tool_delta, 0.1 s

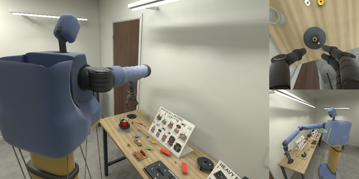R -10 815 1729, 0 100 0, -99 0 -17, 49, tips 0 -37 176, 15 35 178, -15 35 178. Base. Camera 1780, 1 32 95, 100 -3 0

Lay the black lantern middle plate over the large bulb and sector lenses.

R501500503501500499501t500501500i500500500m500499500 B500500500
